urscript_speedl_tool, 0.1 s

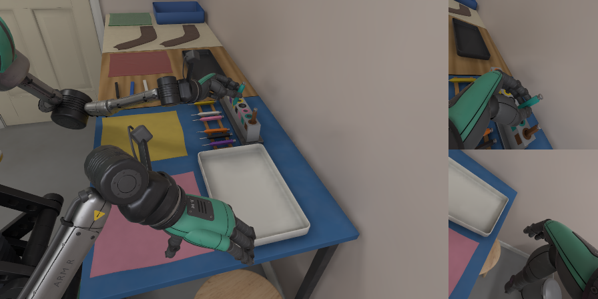R -6 419 253, 0 100 0, 98 0 17, 96, tips 15 -12 123, 21 106 124, 4 106 125, -13 107 122, -28 104 102. L 60 416 758, 93 36 5, 5 0 -100, 8, tips 15 -35 124, 24 -57 126, 6 -59 126, -10 -41 59, -22 -41 53. Base. Camera 1349, 3 64 76, 100 -5 0

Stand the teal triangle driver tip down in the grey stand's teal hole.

speedl(in_tool([0.000, 0.000, 0.000, 0.00, 0.00, 0.00]), a=5) # right
rq_move(0) # right
set_thumb([0.000, 0.000, 0.000]) # right
set_index([0.000, 0.000, 0.000]) # right
set_middle([0.000, 0.000, 0.000]) # right
set_ring([0.000, 0.000, 0.000]) # right
set_little([0.000, 0.000, 0.000]) # right
speedl(in_tool([0.024, 0.000, 0.088, -0.17, 0.84, 0.02]), a=5) # left
rq_move(255) # left
set_thumb([0.000, 0.000, 0.000]) # left
set_index([0.000, 0.000, 0.000]) # left
set_middle([0.000, 0.000, 0.000]) # left
set_ring([0.000, 0.000, 0.000]) # left
set_little([0.000, 0.000, 0.000]) # left
set_base([0.000, 0.000, 0.00])
